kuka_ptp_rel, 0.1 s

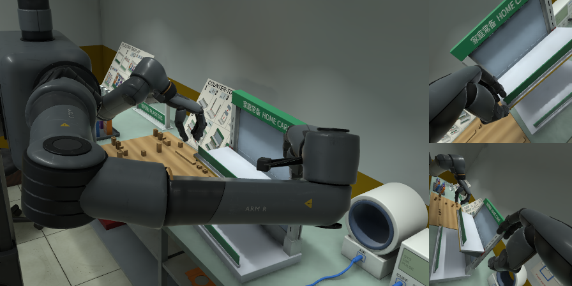R joints -49 83 38 94 -21 69 90, 416 -432 410, 28 41 -87, 48 72 50, 50, tips 17 13 124, 27 80 125, 6 80 125, -16 80 121. L joints 25 33 -50 140 8 -100 60, 440 32 287, 7 -4 -100, -98 16 -8, 16, tips 17 -31 123, 25 -63 125, 6 -63 125, -14 -63 120. Torso joints 786. Base. Camera -79 -957 764, 47 78 -41, 87 -50 5

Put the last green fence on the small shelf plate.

R: PTP_REL {A1 -0.02, A2 -0.04, A3 0.05, A4 0.00, A5 -0.02, A6 0.04, A7 0.01}
R: GRIP(50.3)
L: PTP_REL {A1 -4.09, A2 -1.22, A3 3.26, A4 1.38, A5 -1.31, A6 0.02, A7 -4.16}
L: GRIP(16.1)
